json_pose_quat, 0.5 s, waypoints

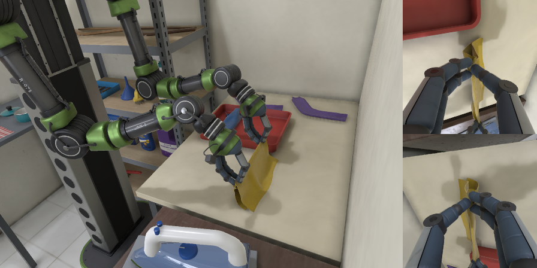R 596 -42 79, 25 0 -97, -97 0 -25, 0, tips 0 -7 146, 12 6 147, -12 6 147. L 596 172 78, 24 -6 -97, 95 -21 25, 0, tips 0 9 147, 12 -5 147, -12 -3 147. Base. Camera 828 -572 592, -45 72 -53, 88 47 -11
{"right": {"position": [0.596, -0.042, 0.079], "rotation": [0.090, -0.702, 0.701, -0.089], "gripper": 0.000, "thumb": [0.000, -0.007, 0.146], "index": [0.012, 0.006, 0.147], "middle": [-0.012, 0.006, 0.147]}, "left": {"position": [0.596, 0.172, 0.078], "rotation": [0.099, 0.774, 0.621, 0.075], "gripper": 0.000, "thumb": [0.000, 0.009, 0.147], "index": [0.012, -0.005, 0.147], "middle": [-0.012, -0.003, 0.147]}, "base": [0.000, 0.000, 0.000]}

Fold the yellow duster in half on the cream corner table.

{"right": {"position": [0.512, -0.042, 0.026], "rotation": [0.132, -0.695, 0.695, -0.131], "thumb": [0.000, 0.002, 0.142], "index": [0.012, -0.001, 0.144], "middle": [-0.012, -0.001, 0.144]}, "left": {"position": [0.512, 0.172, 0.025], "rotation": [0.142, 0.757, 0.628, 0.115], "thumb": [0.000, 0.001, 0.143], "index": [0.012, 0.001, 0.145], "middle": [-0.012, 0.004, 0.144]}}
